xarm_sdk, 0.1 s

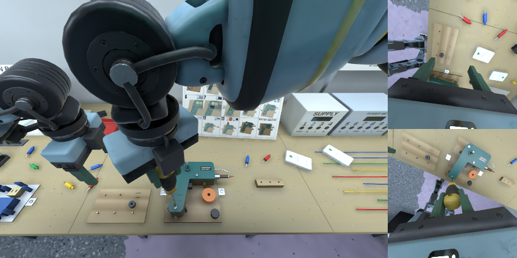R 331 50 251, 1 0 -100, 61 -79 1, 31. L 397 235 178, 0 0 -100, 100 0 0, 80. Base. Head 0 45. Camera 201 0 498, 71 0 -71, 0 -100 0
right.set_servo_cartesian([331.5, 50.3, 250.5, 179.6, -0.2, 37.4])
right.set_gripper_position(239)
left.set_servo_cartesian([397.4, 234.9, 178.1, -179.8, -0.2, 90.2])
left.set_gripper_position(615)
base.move(0.0, 0.0, 0.0)
head.move(-0.1, 45.0)

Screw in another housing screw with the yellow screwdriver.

right.set_servo_cartesian([330.4, 50.2, 250.5, 179.6, -0.2, 65.4])
right.set_gripper_position(3)
left.set_servo_cartesian([397.7, 234.9, 178.4, -179.8, -0.2, 90.2])
base.move(-0.2, 0.2, 0.0)
head.move(-0.1, 44.9)
